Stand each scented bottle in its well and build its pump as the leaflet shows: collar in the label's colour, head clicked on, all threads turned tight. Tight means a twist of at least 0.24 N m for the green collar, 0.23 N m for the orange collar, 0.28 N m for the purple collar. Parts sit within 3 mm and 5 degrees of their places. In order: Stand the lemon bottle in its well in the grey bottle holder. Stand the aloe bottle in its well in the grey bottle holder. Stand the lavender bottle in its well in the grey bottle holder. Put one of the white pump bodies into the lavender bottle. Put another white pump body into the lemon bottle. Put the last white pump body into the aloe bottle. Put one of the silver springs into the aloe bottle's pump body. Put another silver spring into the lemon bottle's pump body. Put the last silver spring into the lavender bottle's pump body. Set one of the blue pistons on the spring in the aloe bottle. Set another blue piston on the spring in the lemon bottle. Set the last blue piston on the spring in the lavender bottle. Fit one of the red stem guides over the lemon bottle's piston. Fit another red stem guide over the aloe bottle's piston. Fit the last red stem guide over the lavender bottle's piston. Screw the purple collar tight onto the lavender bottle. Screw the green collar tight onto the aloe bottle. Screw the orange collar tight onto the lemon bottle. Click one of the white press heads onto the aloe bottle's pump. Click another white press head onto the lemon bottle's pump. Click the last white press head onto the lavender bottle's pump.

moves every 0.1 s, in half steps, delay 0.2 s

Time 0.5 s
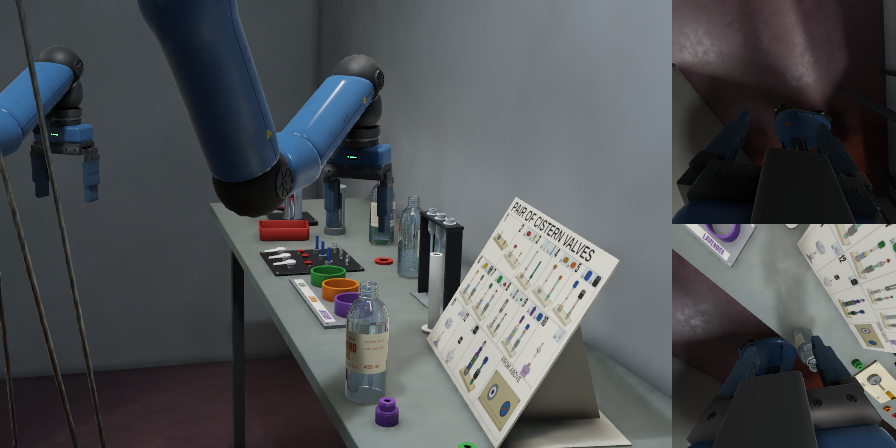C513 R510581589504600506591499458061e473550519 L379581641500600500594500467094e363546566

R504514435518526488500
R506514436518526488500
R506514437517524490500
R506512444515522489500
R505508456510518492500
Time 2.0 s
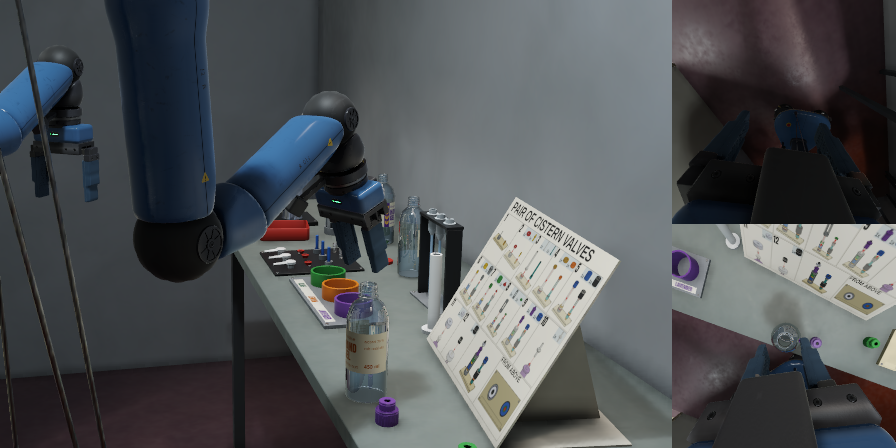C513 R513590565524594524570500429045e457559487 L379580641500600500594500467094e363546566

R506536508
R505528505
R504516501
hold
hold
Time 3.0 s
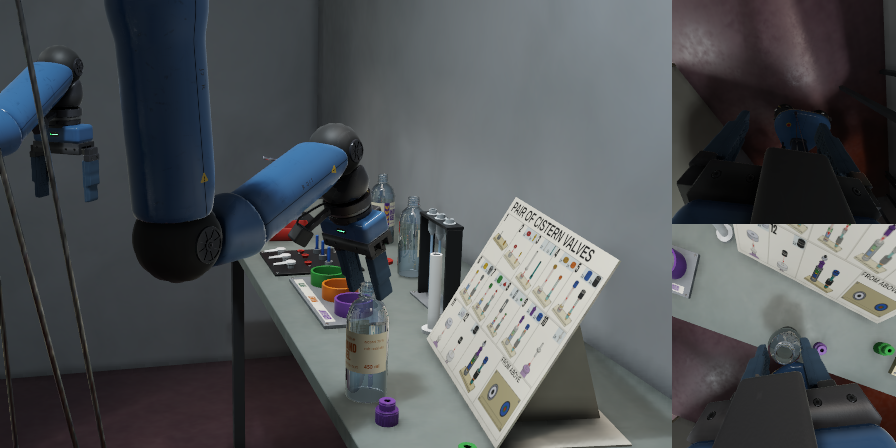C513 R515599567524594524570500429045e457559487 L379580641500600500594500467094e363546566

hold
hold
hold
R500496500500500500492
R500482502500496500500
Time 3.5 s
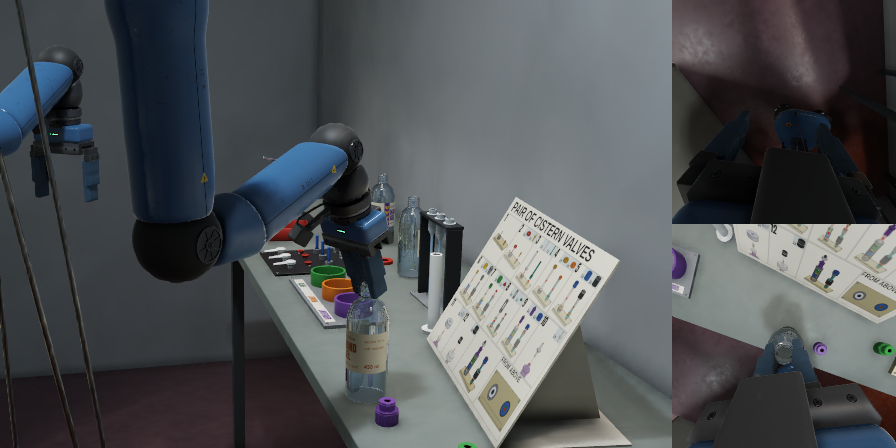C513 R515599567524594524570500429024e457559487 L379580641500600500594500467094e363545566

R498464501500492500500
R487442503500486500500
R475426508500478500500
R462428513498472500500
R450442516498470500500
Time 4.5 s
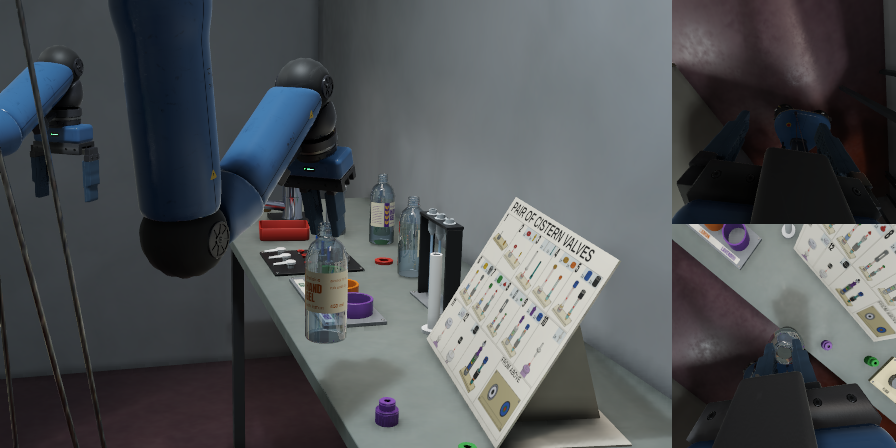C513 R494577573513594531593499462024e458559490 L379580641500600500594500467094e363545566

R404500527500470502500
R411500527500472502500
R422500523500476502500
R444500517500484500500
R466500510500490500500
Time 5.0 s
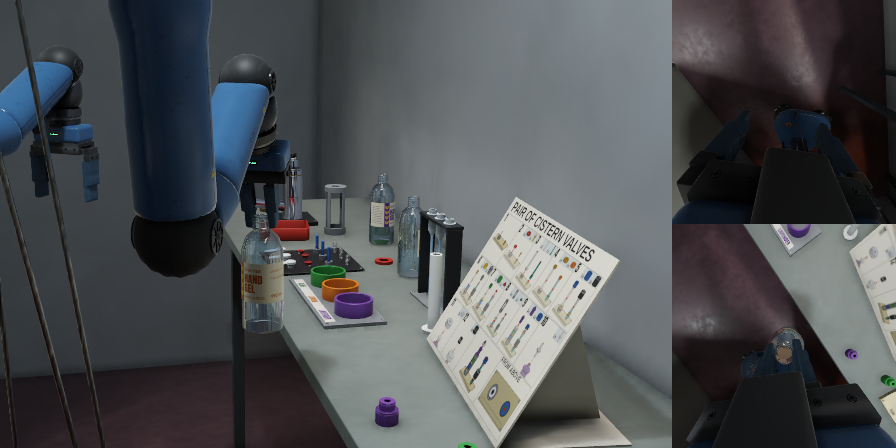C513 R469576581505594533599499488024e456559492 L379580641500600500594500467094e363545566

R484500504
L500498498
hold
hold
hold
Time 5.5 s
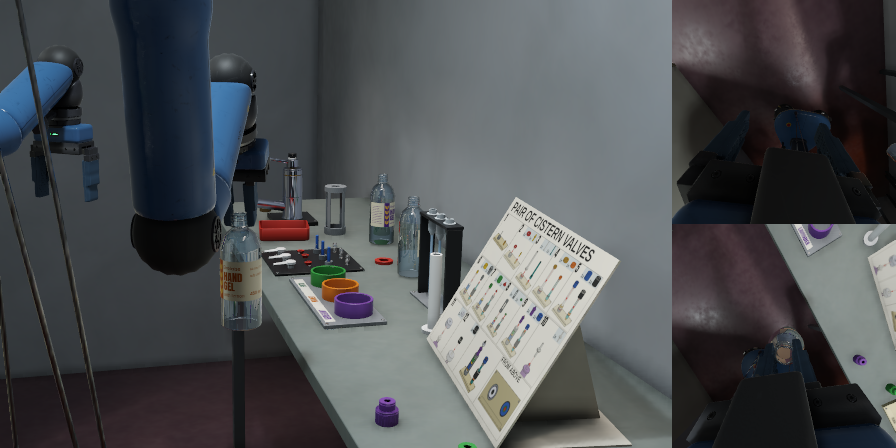C513 R464576582503594534600500492024e456559492 L379580641500600500594500467094e363546566

B501501499
B504504496
B506507493
R498500501 B509510490
R497500503 B512513487
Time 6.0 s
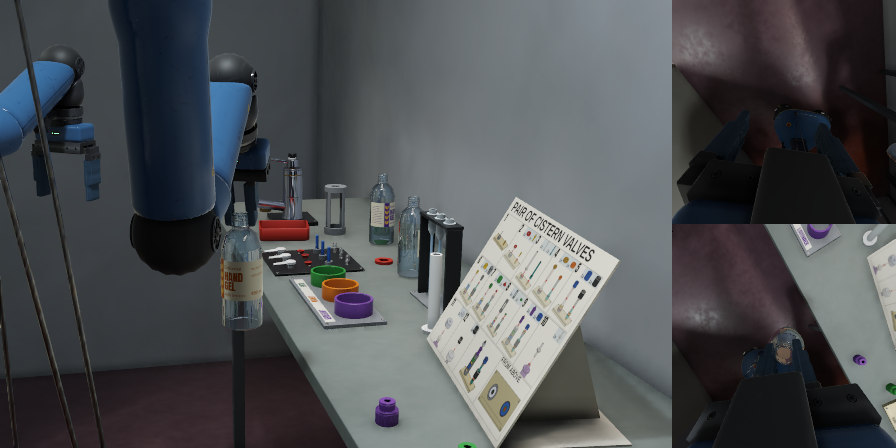C513 R465576583503594534600500491024e455559494 L380580642500600500594500466094e363546568

B514516485
B516519482
B518521480
B521523477
B523525475
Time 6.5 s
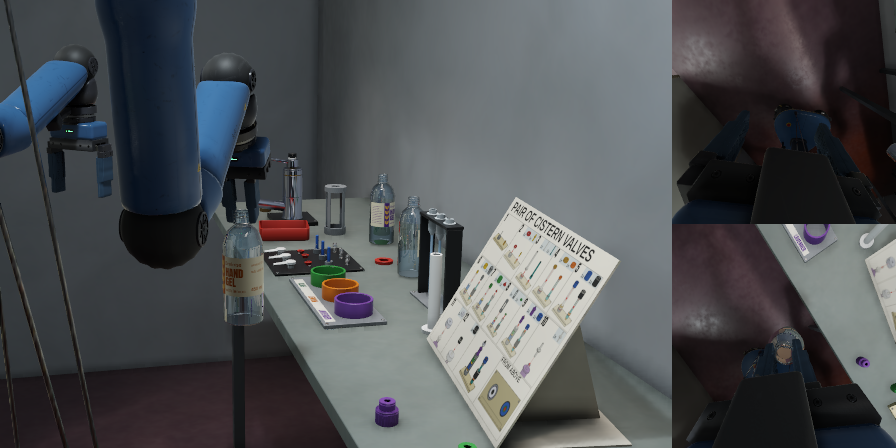C513 R465576590506594533599500485024e450559501 L384580654500600500592500460094e363546581

B525527472
B527530470
B529532468
B531534467
B533535465
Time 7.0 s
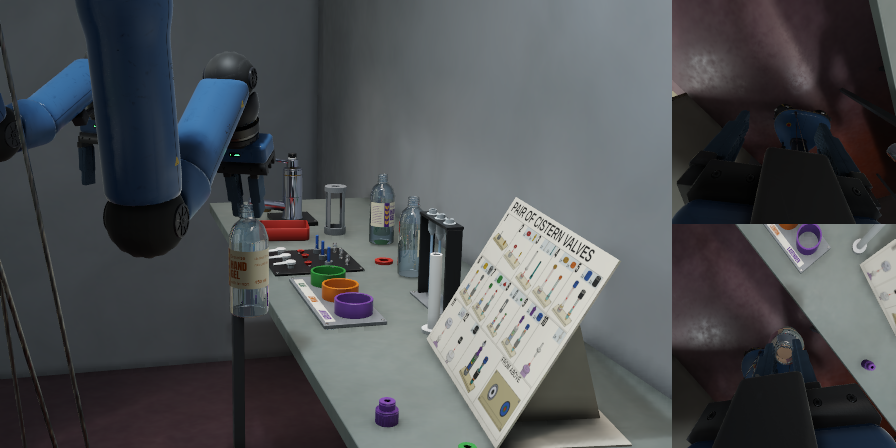C513 R466576600509594533597500474024e442559514 L393580674500600500587500451094e364546603

B534536464
B535537462
B536539461
B537540459
B538540459
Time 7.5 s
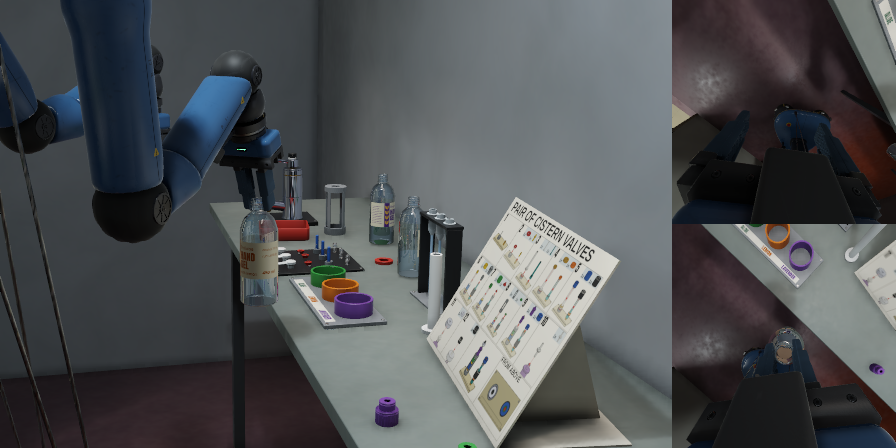C513 R470576615514594531592500461024e434559532 L409580697500600500579500439094e370546632

B539541459
B539542458
B539542458
B539542458
B539542458
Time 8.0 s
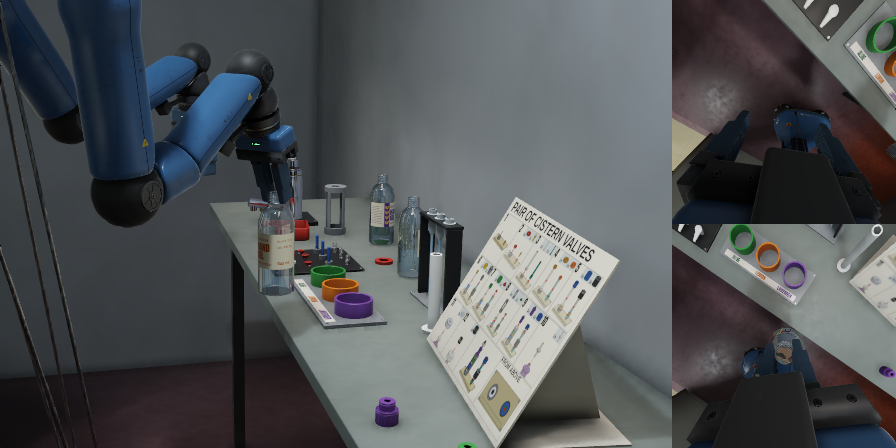C513 R477576630519594528584499446024e428559554 L430580721500600500568500427094e381546663

B539541458
B538541458
B537540459
B537539460
B536538461
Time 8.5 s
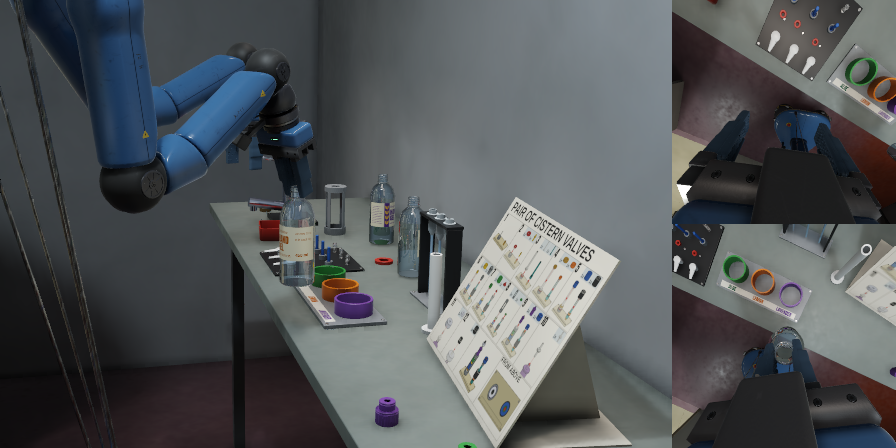C513 R486576643523594525575499433024e425559577 L454580741500600500555500417094e396546692

B535538462
B533536464
B531534466
B530533468
B528531470
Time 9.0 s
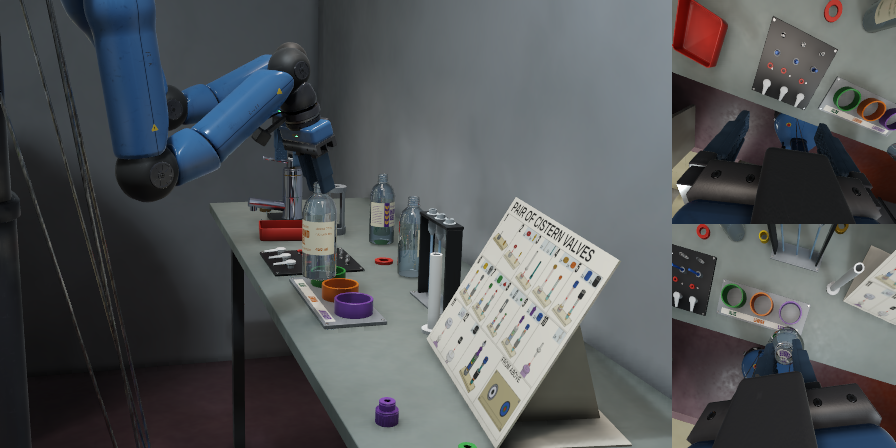C513 R497576654526594521564499423024e427559597 L479581756500600500543500410094e414546715

B526528471
B524526473
B522525476
B520522478
B518519480
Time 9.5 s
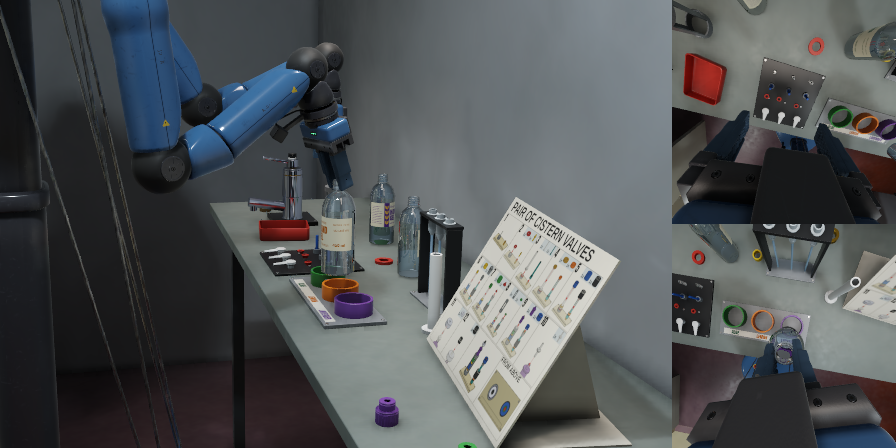C513 R505576661528594518556499417024e429559612 L498580764500600500533500406094e430546730

B515517483
B512515487
B510512489
B508508491
B505505494
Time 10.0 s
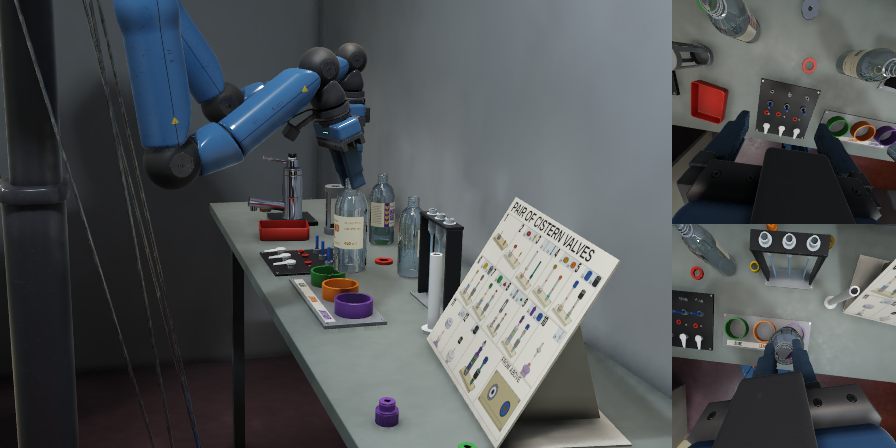C513 R510576665529594517551499414024e431559620 L509581768500600500527500404094e439546738

B502503498
hold
hold
hold
hold
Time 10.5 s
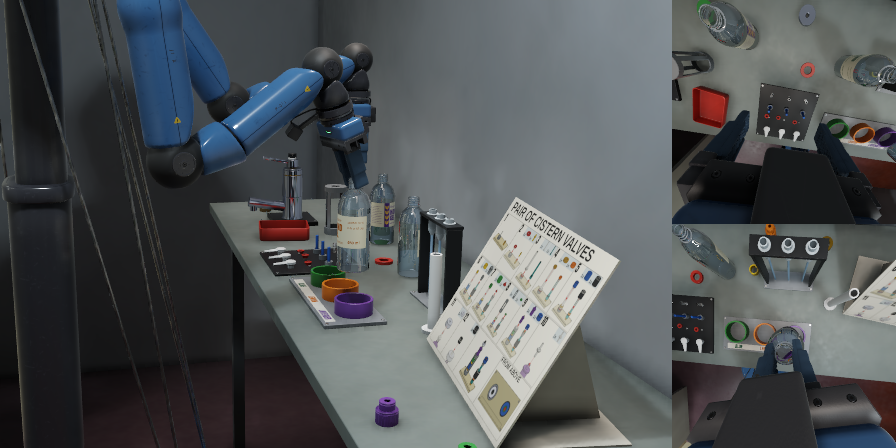C513 R511576665529594516550500413024e432559622 L511580768500600500526500403094e441546740

hold
R500500502
R497496514
R491492529
R483500549
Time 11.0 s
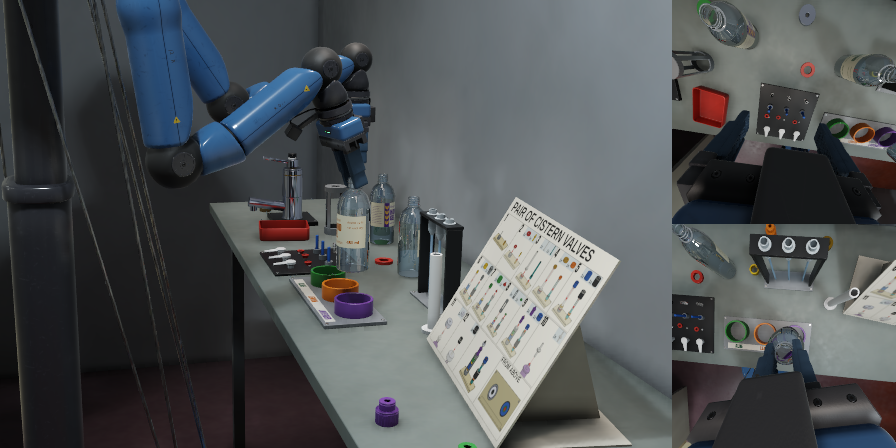C513 R511576666529594516550499413024e432559622 L511580769500600500526500403094e441546740

R479512565
R479528567502498500500
R482542555
R489542534
R494530515
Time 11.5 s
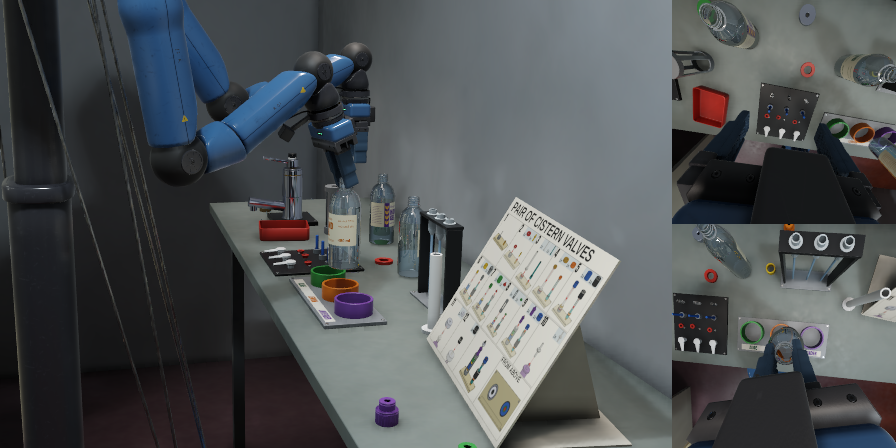C513 R506582682529594517550500414024e433559625 L511580769500600500526500403094e441546740

R497516503
hold
hold
hold
hold
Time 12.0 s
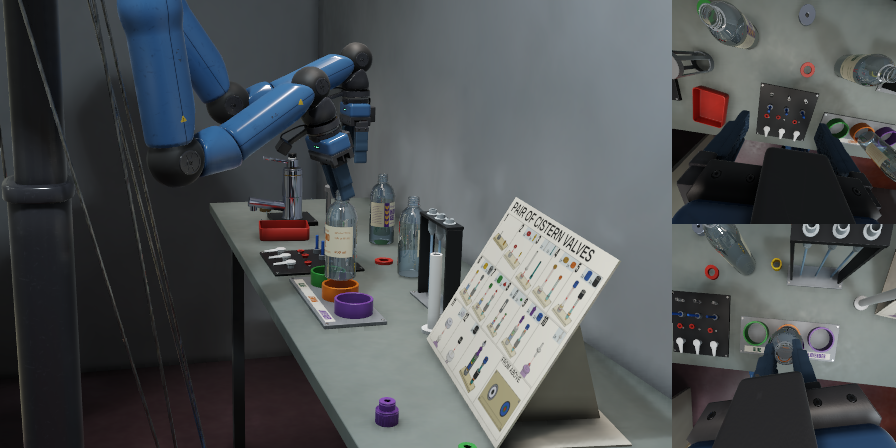C513 R505586684529594517550500414024e432559624 L511580768500600500526500403094e441546740

hold
hold
hold
hold
R500508500500500498500
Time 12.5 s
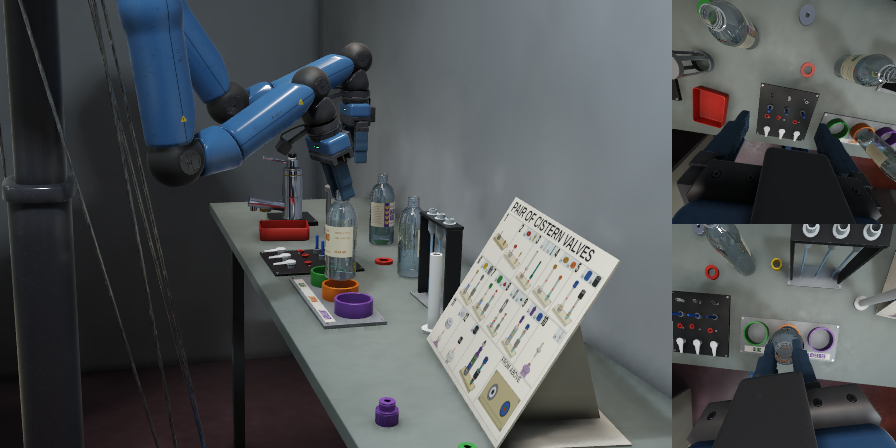C513 R505586684529594517550500414024e432559624 L511580769500600500526500403094e441546740

R500518498
R499522498
R498520500
R500526500
R500530500
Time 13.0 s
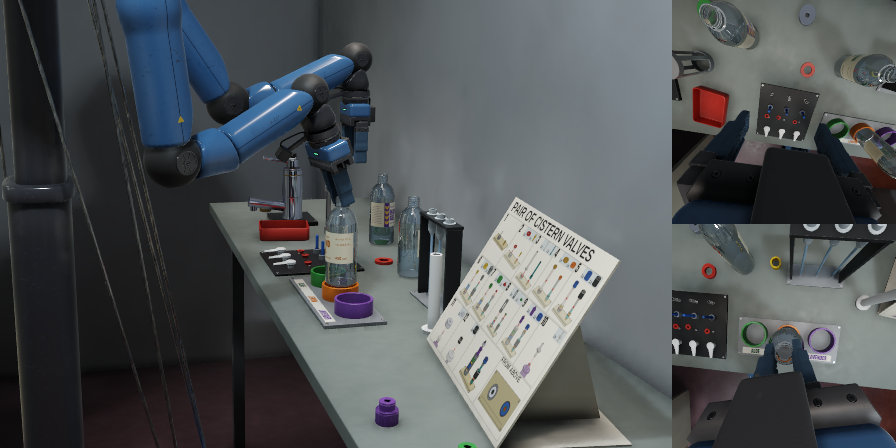C513 R505590684530594517550500414024e430559623 L511580769500600500526500403094e441546740

R500528500
R500522500
R498512500
hold
hold
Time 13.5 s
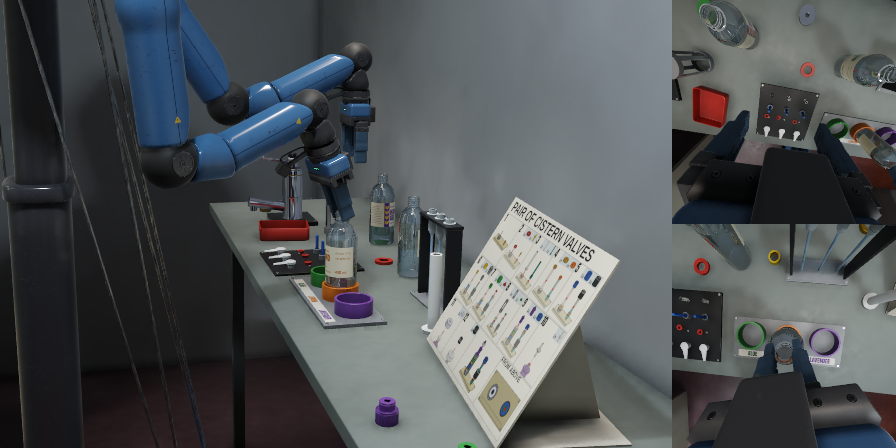C513 R505597684530594517550500414024e429559622 L511580769500600500526500403094e441546740

hold
R500500500500500500519
hold
hold
hold
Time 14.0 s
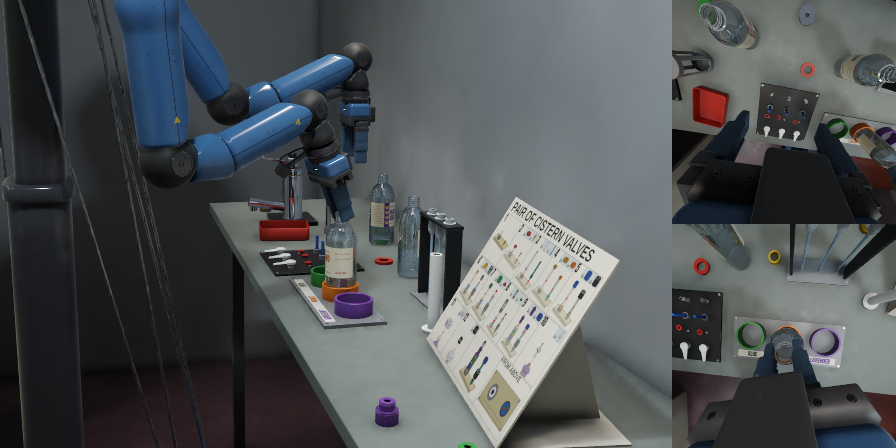C513 R505597684530594517550500414024e429559622 L511580769500600500526500403094e441546740

hold
hold
R499490498 L494504507
R499472498 L485516519
R501452504500504498500 L473528532
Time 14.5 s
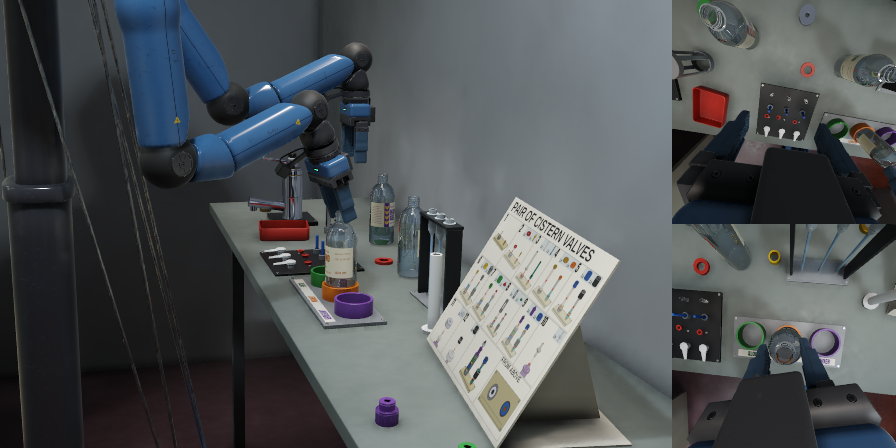C513 R505596684530594517550500414043e429559622 L511581769500600500526500403094e440546740

R504434517501508496500 L462536544
R516436535503510495503 L462534542
R532454553504512493500 L473526532
R549478568502512492500 L485516519
R560496579502512492500 L496506507
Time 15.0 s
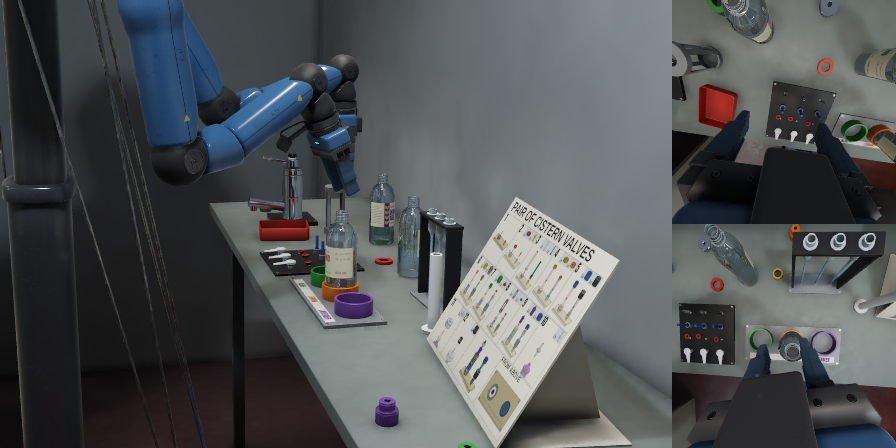C513 R509582691535592517544500410043e436558629 L503589779500600500526500403094e434548742

R563508584504510493500
R565510585504510493500
R563510584504510493500
R563510584504510493500
R560510581504510493500
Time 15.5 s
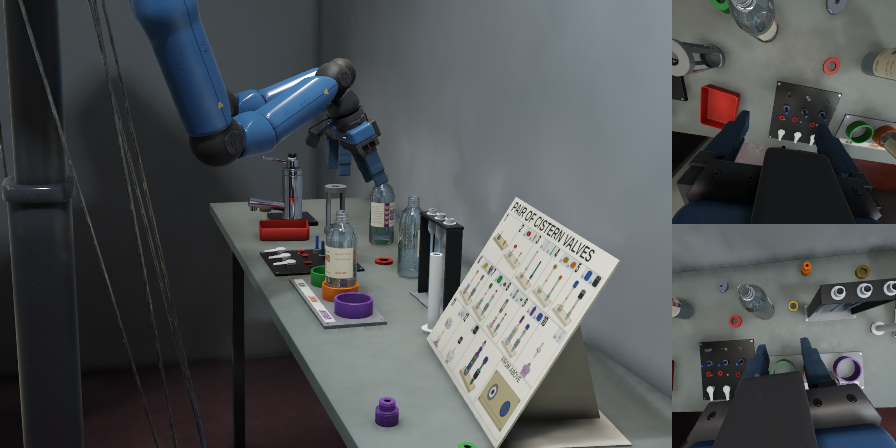C513 R526583713543589515534499406046e450551646 L502590780500600500526500403094e434549742

R557510576503510495500
R546508561503508495500
R531506541
R517504521
hold
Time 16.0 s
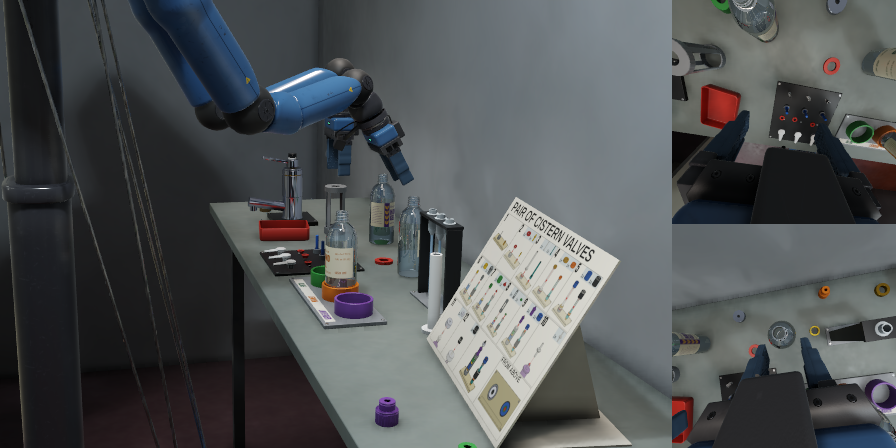C513 R540586732548587513526500404046e461539662 L502590780500600500526500403094e434549742

hold
R498500500500502498500
hold
R500500500500500500500
hold
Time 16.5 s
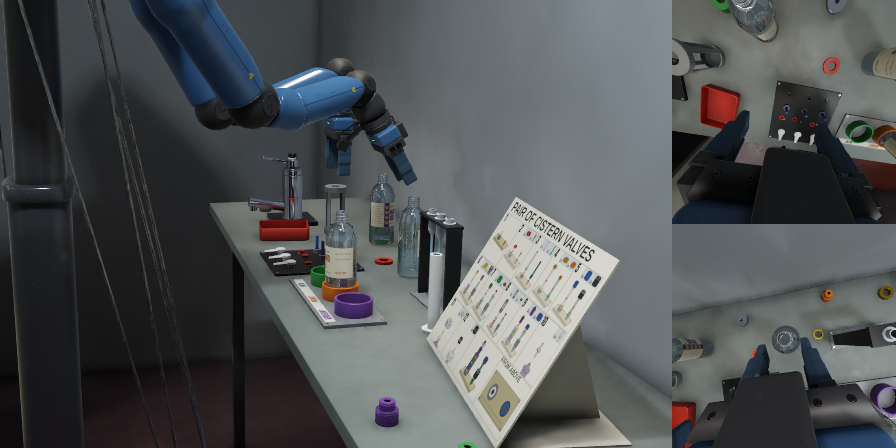C513 R541586732549586513526500403046e461538663 L502590780500600500526500403094e434549742

hold
hold
hold
hold
R498498500
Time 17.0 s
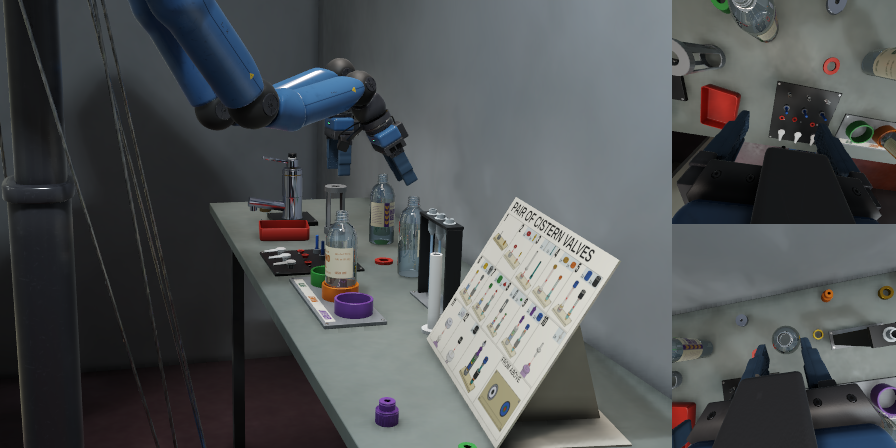C513 R541586732549586513526500403046e461538663 L502590780500600500526500403094e434549742

hold
hold
R508518502
R517536506500498502500
R519542507
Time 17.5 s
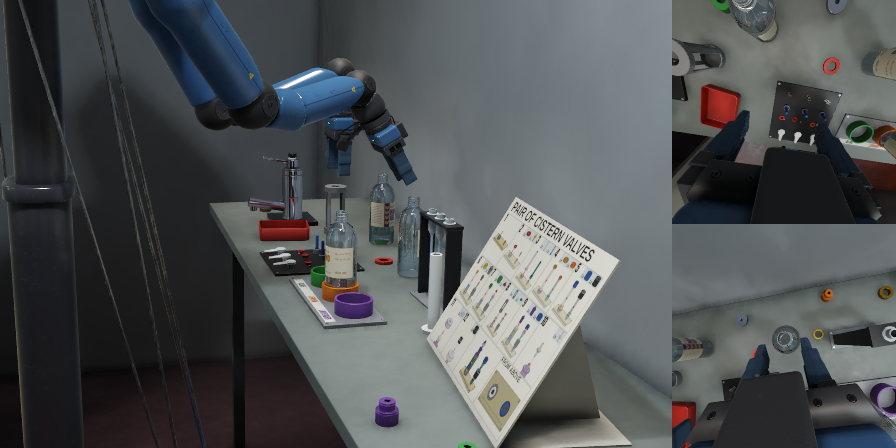C513 R541587733549586513526500403046e462538663 L502590780500600500526500403094e434549742

R517540504
R516538504
R512530503 L498498500
R506516501
hold
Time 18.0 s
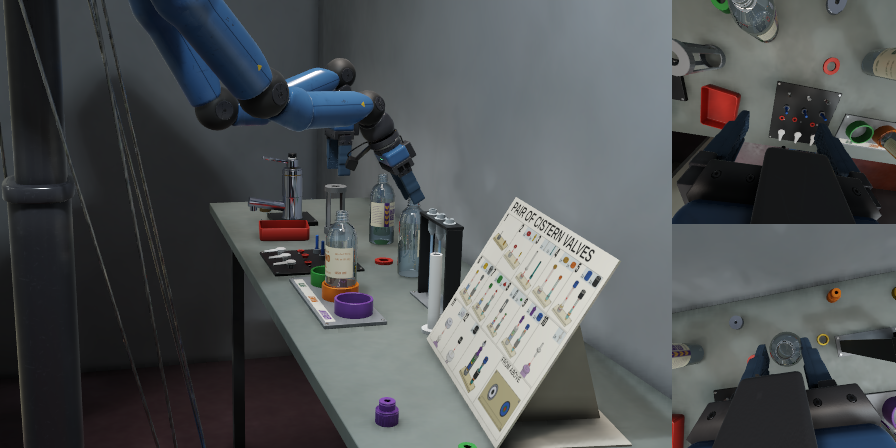C513 R546598734548587513527500404046e466532667 L502590780500600500526500403094e434549742

hold
R498498500502500500472
hold
hold
hold
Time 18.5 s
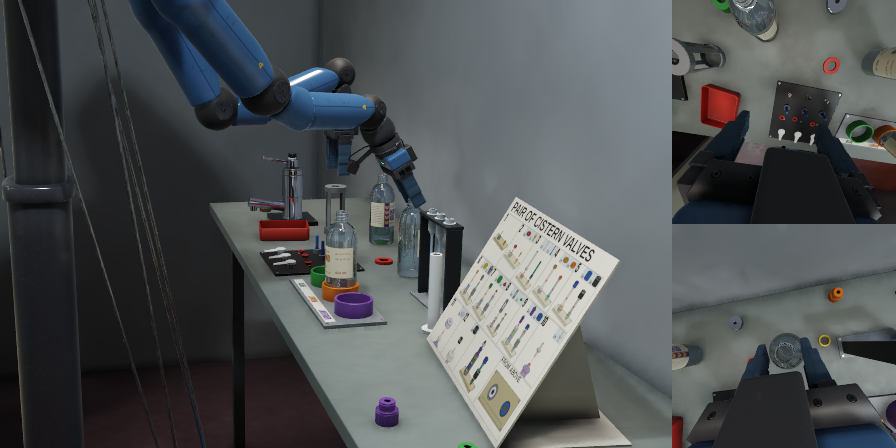C513 R546598734548587514527501404046e467532666 L502590780500600500526500403094e434549742

hold
hold
R500496500
R498480500500500500492
R497460497500498500500
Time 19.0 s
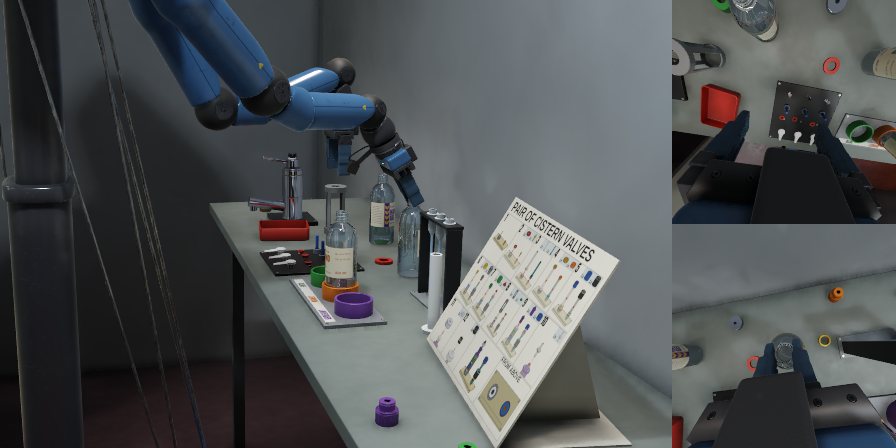C513 R546598734548587514527501404024e467532666 L502590780500600500526500403094e434549742

R485436492498494500500
R473420485500492500500
R453422474500492500500
R437434463500490500500
R421456455500488500500
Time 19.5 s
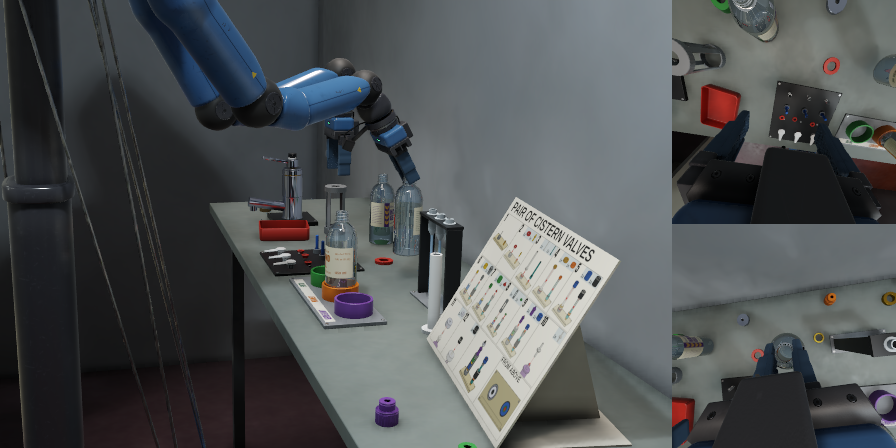C513 R540581731547587516532501405024e461540660 L502590780500600500526500403094e434549742

R412474449498488500500
R407486445498490500500
R406494447500490500500
R408504448500490500500
R411516451500490500500
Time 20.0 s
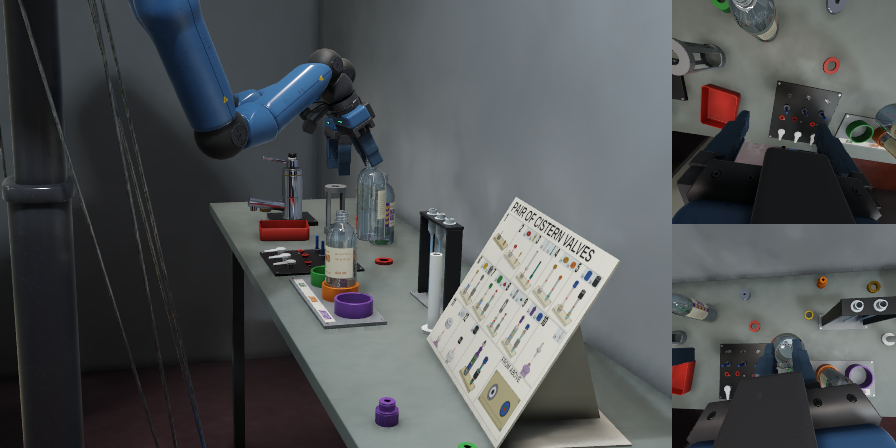C513 R516574717545586522542501409024e445553645 L502590780500600500526500403094e434549742

R428534459500490502500
R448548470498490501500
R471546484498492500500
R487534493500496500500
R497520497
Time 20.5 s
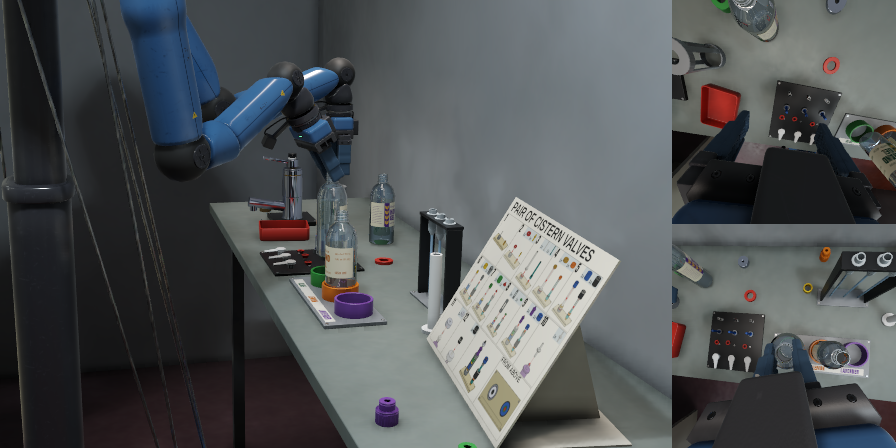C513 R499583708543587525550500413024e432558630 L502589780500600500526500403094e434549742

hold
hold
R498498500
hold
hold
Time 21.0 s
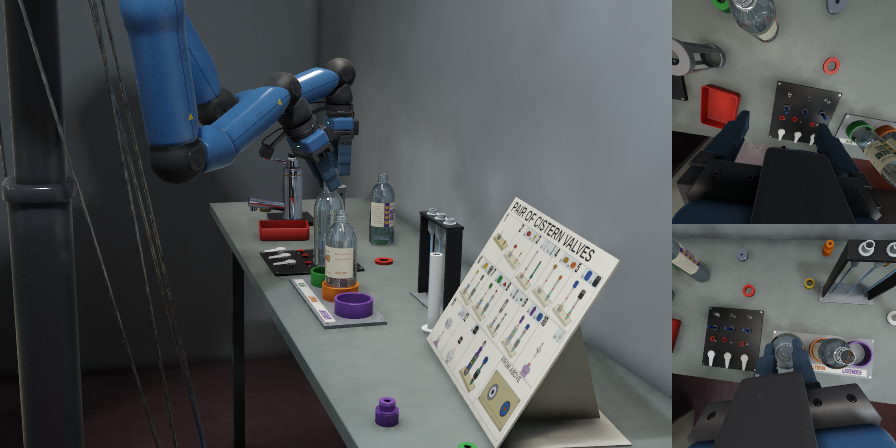C513 R499585708543587525550500414024e432558629 L502590780500600500526500403094e434549742

hold
R500508502
R500518502
R500522502500500498500
R498522500
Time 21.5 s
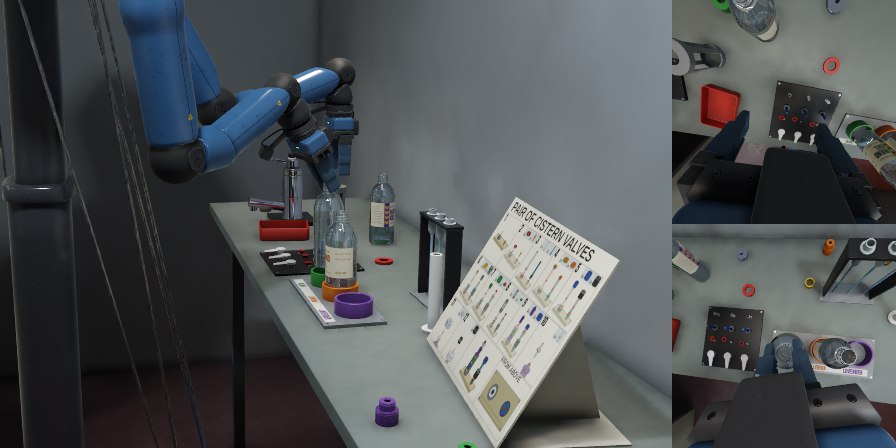C513 R498587708543587525550500414024e431558629 L502590780500600500526500403094e434549742

R498526500
R500530500
R500530500
R500524498
R499512498
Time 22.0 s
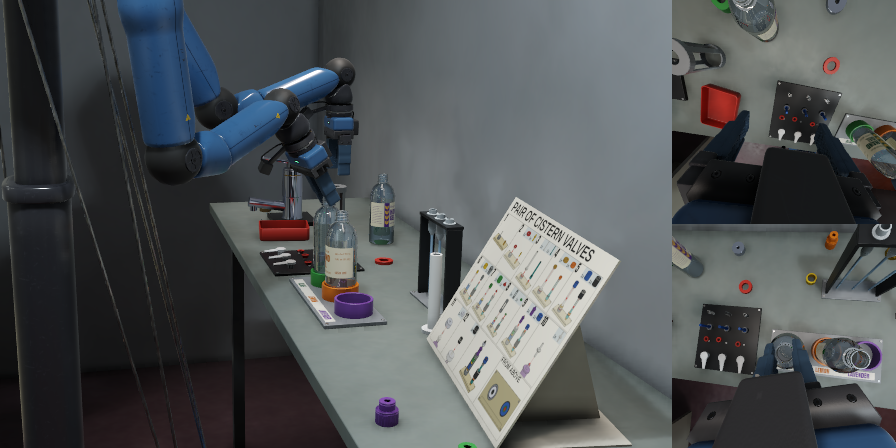C513 R498595708544586525550500414024e430559627 L502590780500600500526500403094e434549742

hold
hold
R500502500
R500502500500500502519
hold
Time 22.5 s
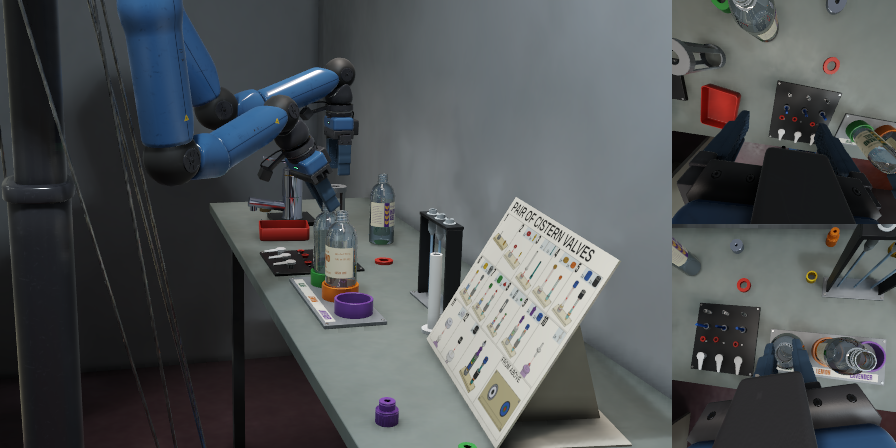C513 R498596708544586525550500414024e430559626 L502590780500600500526500403094e434549742

hold
hold
hold
hold
R500496500 L502498500500500500460
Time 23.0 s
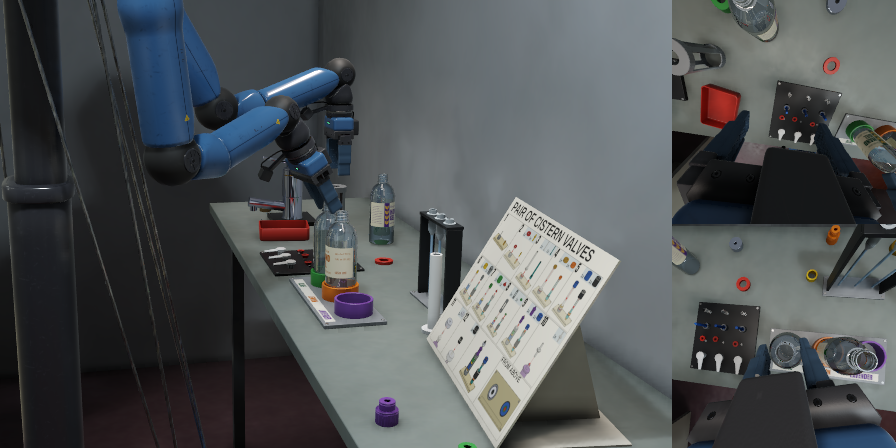C513 R498597708543587525550500414043e430559627 L502590780500600500526500403094e434549742

R500486500 L508498508501500494460
R500472500 L518498519503500488460
R493458494500500498500 L529496532504500483500
R486452484501502496500 L541494543508500477500
R478462464501504494500 L545492549509500471463
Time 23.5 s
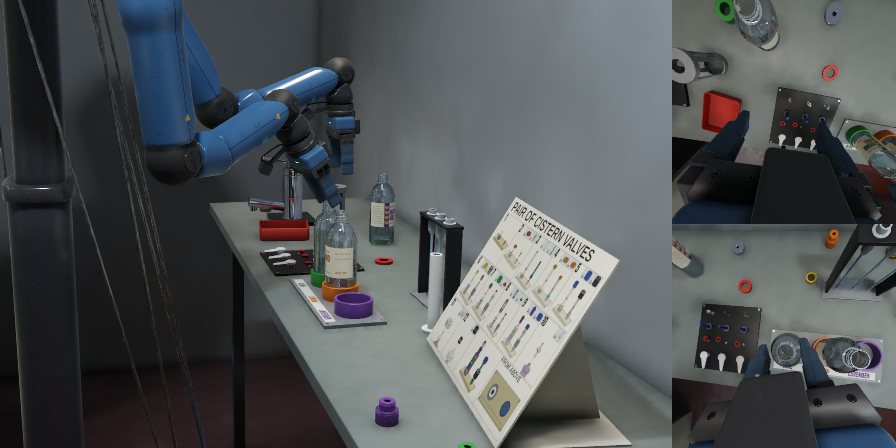C513 R498591707544586526550500414043e430559627 L506589784508600502526500403083e434548744

R475480442504506491500 L547492551508500469500
R478506422505508489500 L549490552508500469500
R484526409505508489500 L549488550510500469500
R491542407504508491500 L546488547509500471500
R494552410504508491500 L539492541506500475500
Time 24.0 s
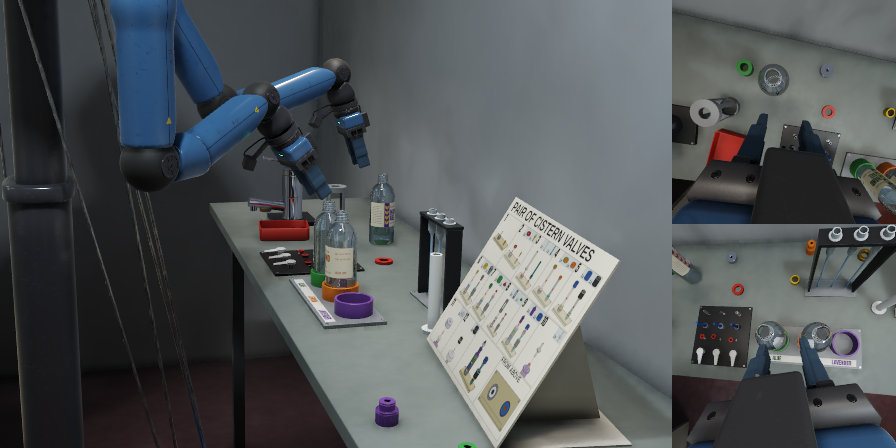C513 R492589690552581526545499411043e419559610 L519587798535593509526500403046e434547748

R494558410504506491500 L529494530505500481500
R492558409504506491500 L518496519503500488500
R493556407504508491500 L508498510503500495500
R494554410504508491500
R493552416504506491500
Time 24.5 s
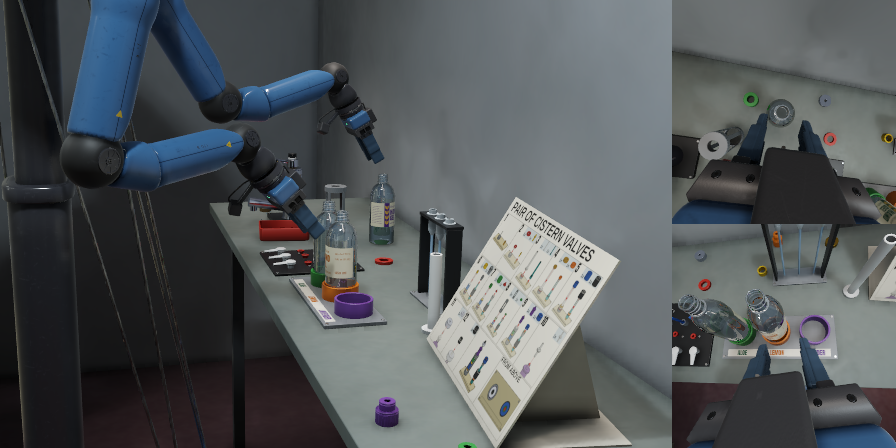C513 R491604665560576525539500408043e400553592 L526586805548587513526500403046e435546750

R494544426502506490500
R497532446501504494500
R498520467501502496500
R500510484
hold
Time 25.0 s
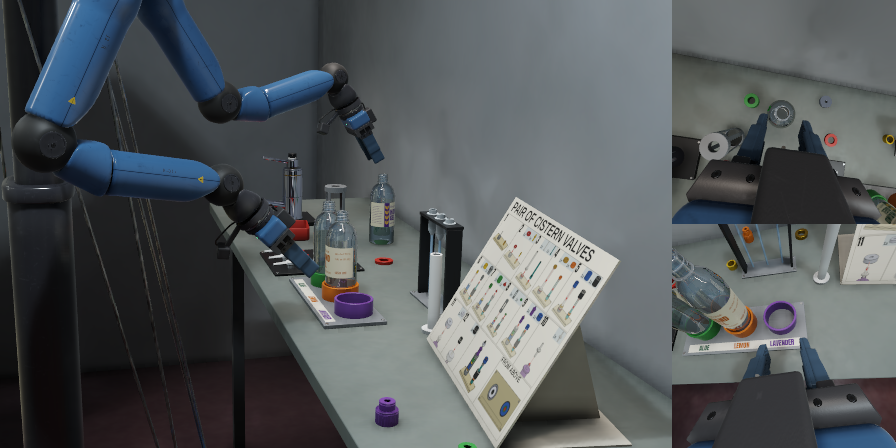C513 R489615648566571525535500406043e385547594 L526586805548587513526501403046e435546750

hold
hold
L507516504
L516534508499500498500
L518542509
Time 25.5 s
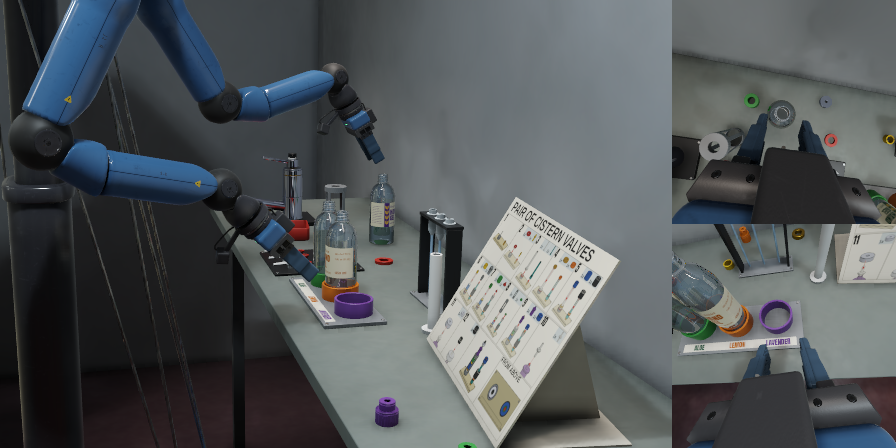C513 R489615647566571525535500406043e385547594 L527587805548587513526501403046e435545750

L517542506
L516536504
L512528503
L504516501
hold
